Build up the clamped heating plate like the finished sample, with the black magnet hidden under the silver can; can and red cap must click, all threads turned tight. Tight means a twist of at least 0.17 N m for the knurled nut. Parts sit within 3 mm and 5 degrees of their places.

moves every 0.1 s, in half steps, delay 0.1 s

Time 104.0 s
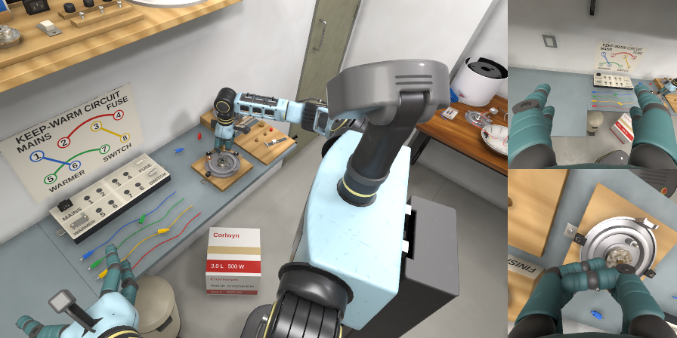C548 R490730474500600500476500403000t519508616i519481584m481518631r481482630e563668452 L448625293438546563566488574112t519566631i519434631m481434631r481566631e504667229

R497500490500568500500
R492500483500608500500
R488500482500634500500
R484500484500642500500
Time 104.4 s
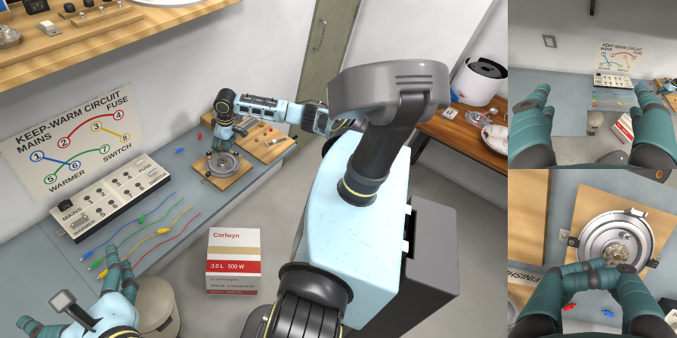C548 R490730473500600500442500418000t519509615i519482583m481518631r481482630e562671451 L448625293438546563566488574112t519566631i519434631m481434631r481566631e504667229

R482500487502646500500
R479500491502648500500
R478500497502648500500
R480500501500648502500
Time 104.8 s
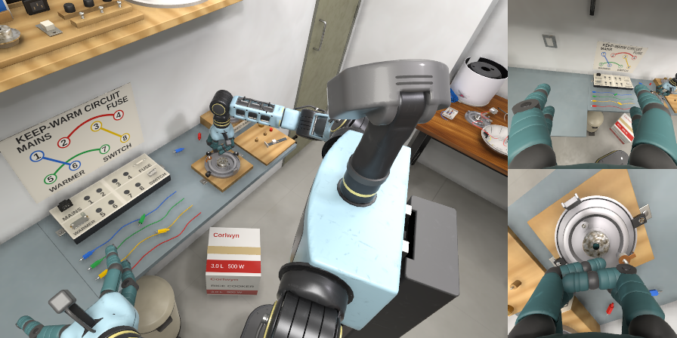C548 R486730471500600500401500485000t519509615i519482583m481518631r481482630e558675447 L448625293438546563566488574112t519566631i519434631m481434631r481566631e504666229

R479500505500648502500
R482500510500648500500
R484500514500648500500
R488500516502648500500
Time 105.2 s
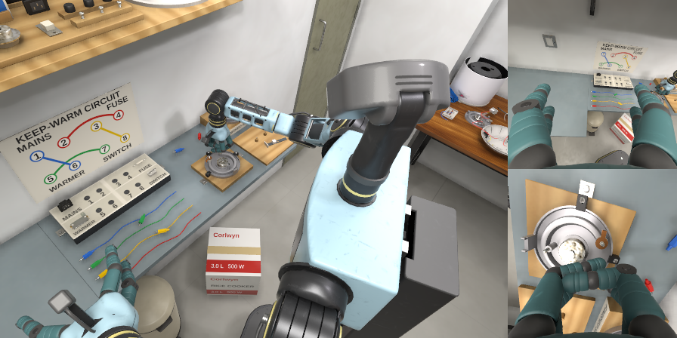C548 R483730472500600499422500562000t519509615i519482583m481518631r481482630e553678443 L448625293438546563566488574112t519566631i519434631m481434631r481566631e504667229

R491500519502648500500
R497500522502646500500
R501500522502646500500
R505500521502648500500
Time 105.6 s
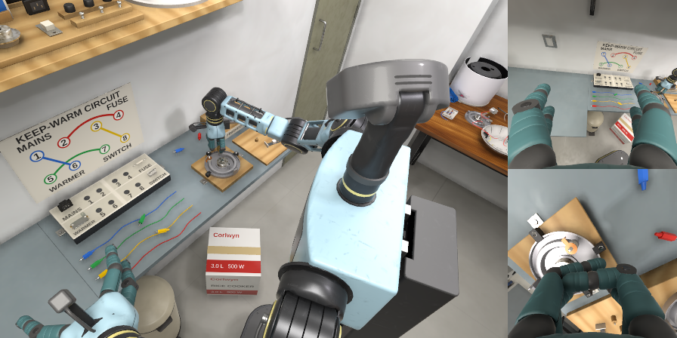C548 R481730475500600500492500600000t519509615i519482583m481518631r481482630e548679439 L448625294438546563566488574112t519566631i519434631m481434631r481566631e504667229

R511500520500648500500
R516500518500648500500e488508484
R518500515500648500500
R521500511502648498500
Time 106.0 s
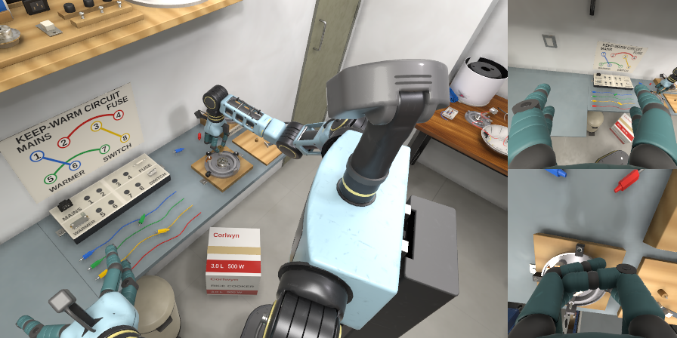C548 R482730479500600499567501574000t519509615i519482583m481518631r481482630e546681436 L448625294438546563566488574112t519566631i519434631m481434631r481566631e504667229

R523500507502646498500
R522500503502622498500
R514500500500580500500
hold
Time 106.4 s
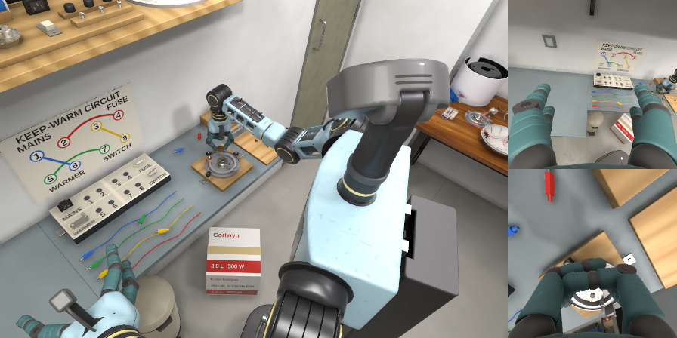C548 R485730480500600500600500508000t519509615i519482583m481518631r481482630e545683432 L448625294438546563566488574112t519566631i519434631m481434631r481566631e504667229

hold
hold
hold
Rt500507496i500497500m500504500r500496500
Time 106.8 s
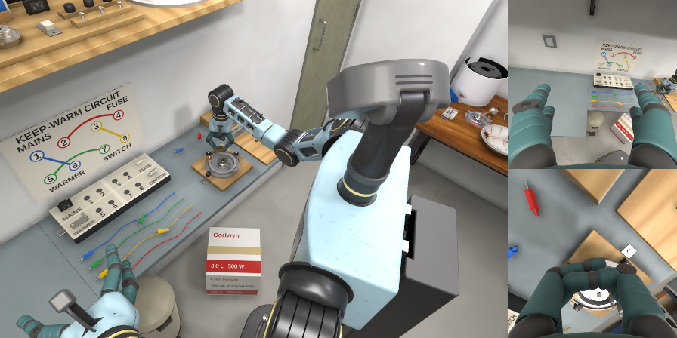C548 R486730480500600500600500498000t519509615i519482583m481518631r481482630e545684432 L448625294438546563566488574112t519566631i519434631m481434631r481566631e504667229

Rr500496499
Rm500503499r500497499
Rt500507495i500497500m500503499r500496500
Rt500507495m500505500r500495501
Ri500497500r500496501
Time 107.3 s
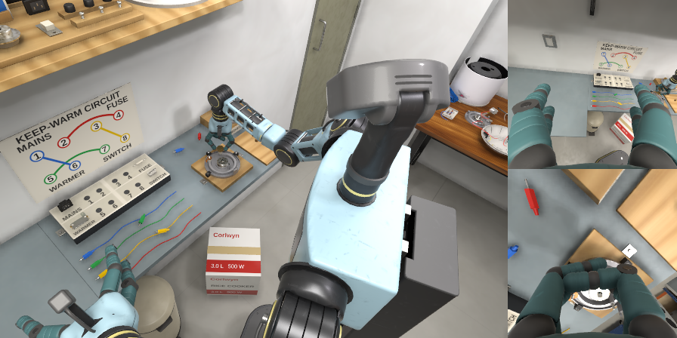C548 R486730480500600500600500498000t519510615i519482583m481522631r481478630e545684432 L448625293438546563566488574112t519566631i519434631m481434631r481566631e504667229

Rt500507495
Rr500499501
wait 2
R496498499500454500500
R488498496500408500500
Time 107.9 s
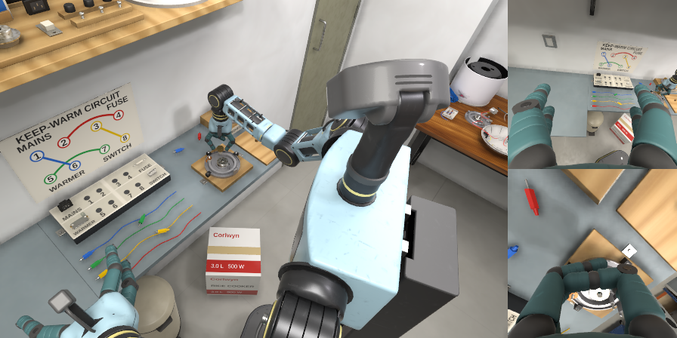C548 R486730480500600500600500499000t519511614i519483583m481525631r481474631e545683432 L448625293438546563566488574112t519566631i519434631m481434631r481566631e504667229

R483498493500370500500
R481498489500356500500
R484500486500352500500
R488500482500350502500e516484527
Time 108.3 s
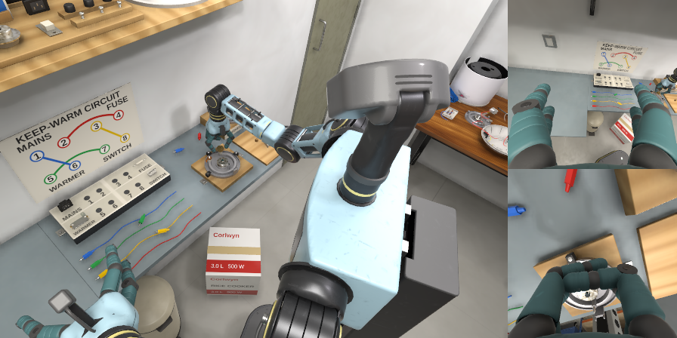C548 R483730479501600500579499562000t519511614i519483583m481525631r481474631e546681436 L448625294438546563566488574112t519566631i519434631m481434631r481566631e504667229

R493498479500350502500
R497498477498350502500
R501500476498350500500
R505500477498350500500
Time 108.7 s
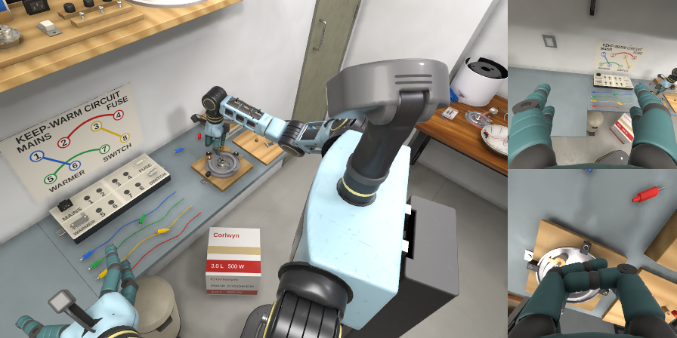C548 R481730476500600501507499600000t519511614i519483583m481525631r481474631e549679440 L448625293438546563566488574112t519566631i519434631m481434631r481566631e504667229

R511500477498350500500
R515498478498350500500
R521498481498348500500
R524498485498348500500
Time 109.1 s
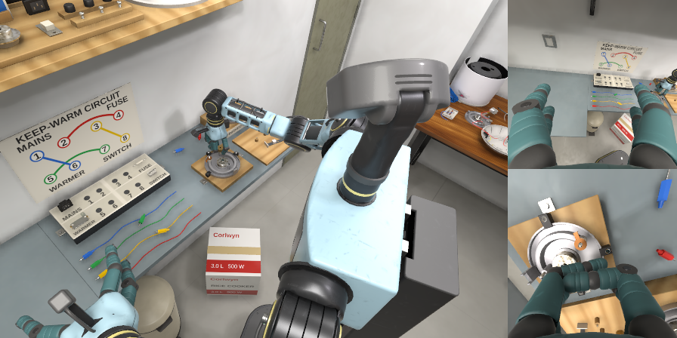C548 R482730472500600501431500573000t519511614i519483583m481525631r481474631e554677443 L448625293438546563566488574112t519566631i519434631m481434631r481566631e504667229

R525500492498350500500
R527500496498350500500
R526498502498350500500
R525498506498350500500
